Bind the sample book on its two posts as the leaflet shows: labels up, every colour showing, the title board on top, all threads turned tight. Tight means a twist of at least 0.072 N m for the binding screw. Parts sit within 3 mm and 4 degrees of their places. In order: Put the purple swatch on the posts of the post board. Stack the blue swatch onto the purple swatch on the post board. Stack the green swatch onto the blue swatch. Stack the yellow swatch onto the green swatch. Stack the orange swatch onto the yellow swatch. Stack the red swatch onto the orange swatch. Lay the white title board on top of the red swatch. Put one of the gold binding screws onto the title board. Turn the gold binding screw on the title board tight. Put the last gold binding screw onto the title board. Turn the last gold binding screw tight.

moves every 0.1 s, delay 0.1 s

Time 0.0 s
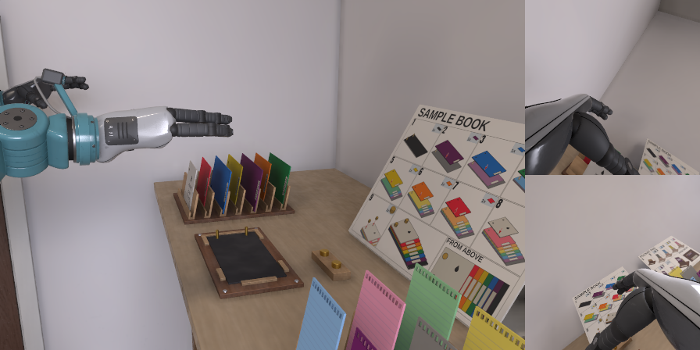C514 R476525428550520584586482453096t515488623i521606624m504606625e387535344 L392521526589506455456534417096t515512623i521394624m504394625e279516492

hold
B503501498
B512505493
B523510487
B534515481
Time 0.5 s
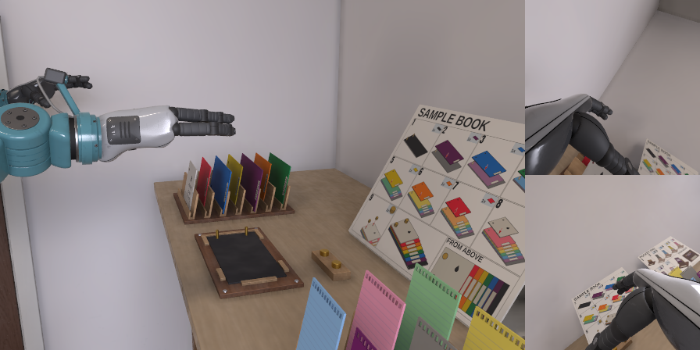C514 R478524428552520583585482451096t515488623i521606624m504606625e388535345 L395520527588506454455534418096t515512623i521394624m504394625e281516495

B543518476
B550521472
B555523469
B558523468
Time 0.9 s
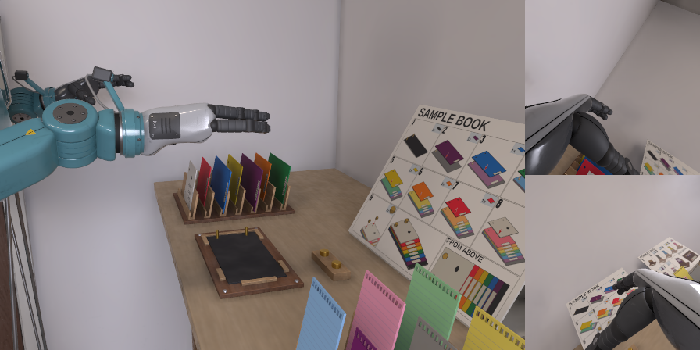C514 R492525436558520579581482445096t515488623i521606624m504606625e394535359 L417521541585506447448534421096t515512623i521394624m504394625e298516516

B558523468
B555522469
B550521471
B543518475
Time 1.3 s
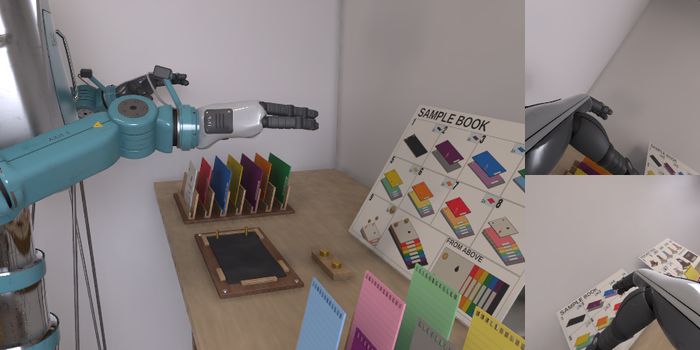C514 R511525444565520573576482437096t515488623i521606624m504606625e406535377 L447521556579506439441534427096t515512623i521394624m504394625e326516542

B534514481
B524510487
B513506492
hold
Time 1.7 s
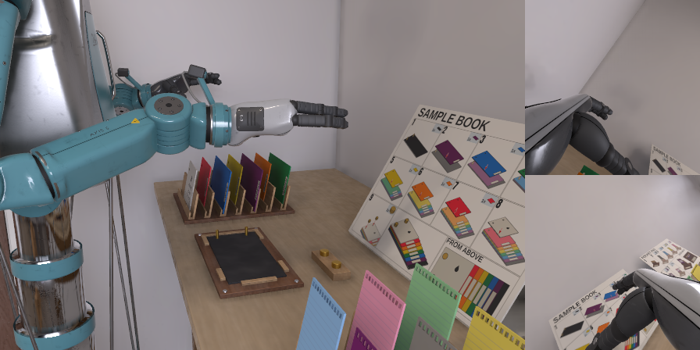C514 R521525448569521569572482433096t515488623i521606624m504606625e413535387 L464521563575506435437534430096t515512623i521394624m504394625e344516558

hold
hold
hold
hold
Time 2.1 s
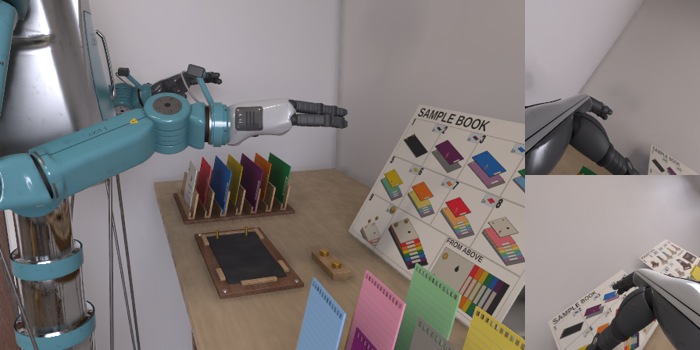C514 R521525447569520569572482433096t515488623i521606624m504606625e414535388 L463521563575506434437534430096t515512623i521394624m504394625e345516558

hold
hold
R505502506499498501500t500502501i500498501m500498500
R510504513499496502500t500507501i500493501m500492500
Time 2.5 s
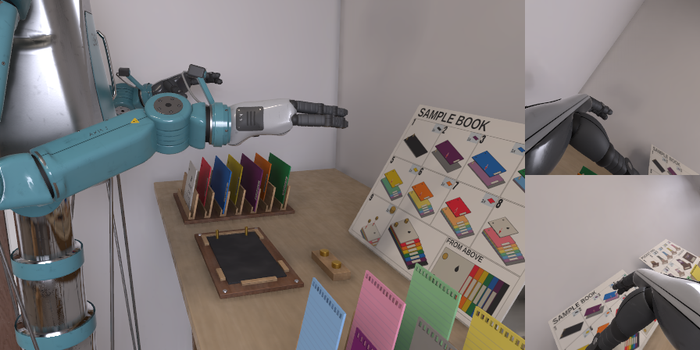C514 R521525448569520569572482433096t515488623i521606624m504606625e414535388 L463521563575506434437534430096t515512623i521394624m504394625e345516558

R505507519498492504500t500511501i500489501m500488500
R496510521497489505500t500512501i500487500m500488500
R490513522496488506500t500512500i500489500m500488500
R488513524495487506500t500512500i500489500m500488500e521493482
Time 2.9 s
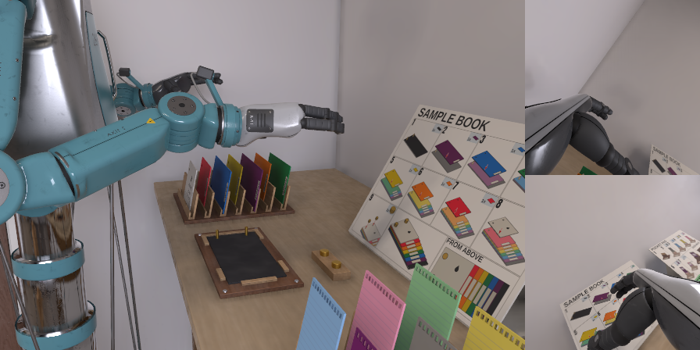C514 R521529456559527576581484443078t515500625i521592625m504594625e421535385 L463521563575506434437534430096t515512623i521394624m504394625e345516559

R490513526495486507500t500511500i500488500m500488500
R493514527496486507500t500512500i500488500m500488500
R495514527496486507500t500511500i500488500m500488500
R496513528495486507500t500510500i500488500m500488500
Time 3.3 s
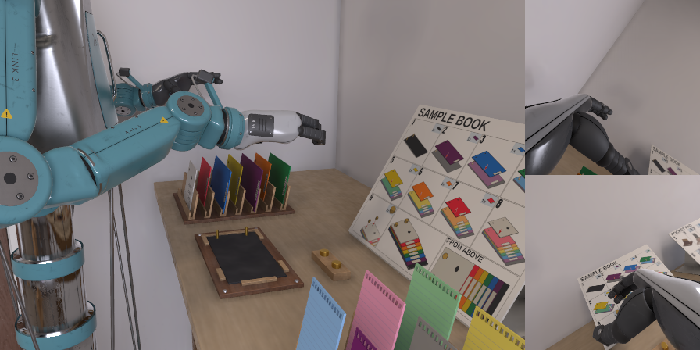C514 R517535468540537584592489461049t515514625i521578626m504579625e430532380 L463521563575506435437534430096t515512623i521394624m504394625e345516559

R496513528495486507500t500509500i500488500m500488500
R496513528496486507500t500510500i500489500m500488500e536490499
R496513528496486507500t500511500i500494500m500495500
R496513529496486507500t500501500i500498500
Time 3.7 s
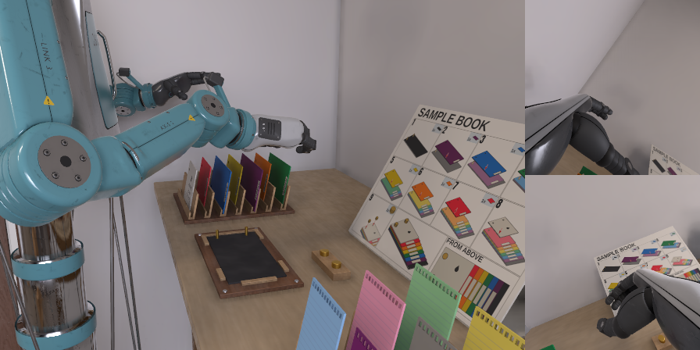C514 R514541480518545587598497481023t515526625i521564626m504564626e444529379 L463521563575506435437534430096t515512623i521394624m504394625e345516559

R496514529496486507500t501509498i500492498m500496499
R497514529495486506500t500502500i500499500m500498500
R497513529495486506500t500505499i500497499m500498499
R496513530496486507500t501512497i500494498m500496499
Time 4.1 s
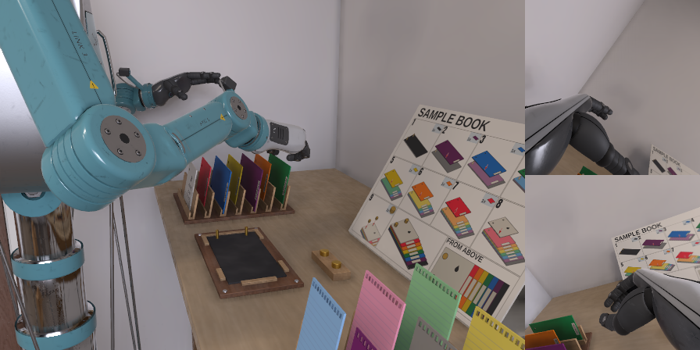C514 R512547492496552586600506501013t516532624i521559625m504561625e458526383 L463521563575506435437534430096t515512623i521394624m504394625e345516558

R496514530496486507500t499500500i500502500m500500501
R496514529496486507500m500501501
R495514528496488506500t499494502e529485523
R494514528497490504500i500502501
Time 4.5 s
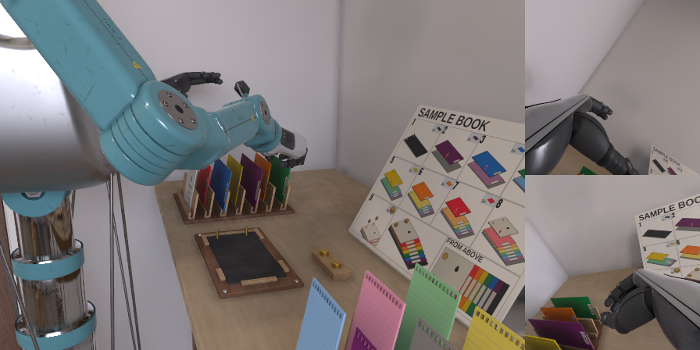C514 R509553505474555579596516520012t515534624i521560625m504561626e471520392 L463521563575506435437534430096t515512623i521394624m504394625e345516558

R493515526498494503500
R492514522498497502500
R493511516
R495508511
